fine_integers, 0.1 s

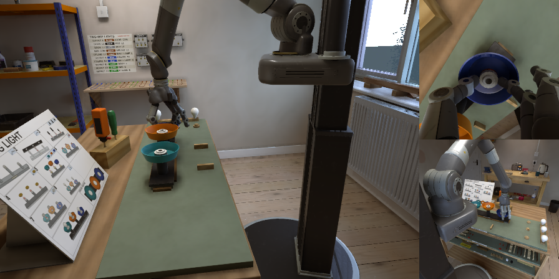R 561 22 111, 0 0 -100, -58 -82 0, 39, tips 0 -33 176, 30 95 176, 0 29 178, -30 95 176. Base. Camera 124 1091 476, 21 -91 -35, -98 -21 -3
56110,2183,11136,-29888,9523,-4,3884,0,-3332,17567,3034,9524,17606,0,2881,17770,-3034,9473,17627,0,0,0

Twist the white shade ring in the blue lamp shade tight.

56132,2130,12000,-29884,9541,-38,4962,0,-3983,17567,3034,10374,17157,0,3647,17770,-3034,10323,17177,7,1,-4
